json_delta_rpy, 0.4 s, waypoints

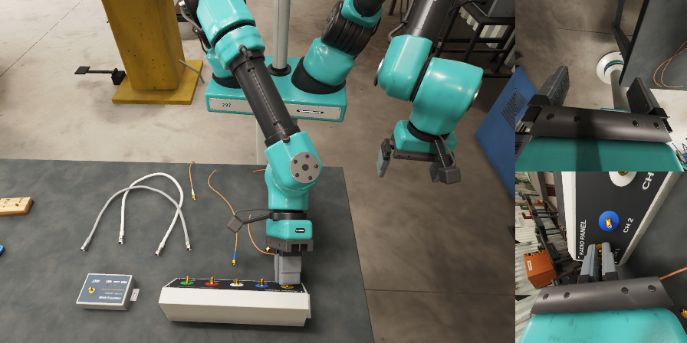R 787 93 65, 81 9 -58, -50 -43 -75, 7. L 566 314 149, 0 0 -100, 0 -100 0, 94. Camera 1048 82 633, -67 -10 -74, -14 99 -1

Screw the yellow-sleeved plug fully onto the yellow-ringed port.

{"right": {"position": {"x": 1.2, "y": -0.5, "z": 1.1}, "rotation": {"roll": -17.0, "pitch": -0.1, "yaw": 12.4}, "grip": 0.24}, "left": {"position": {"x": 0.1, "y": -0.1, "z": 0.0}}}
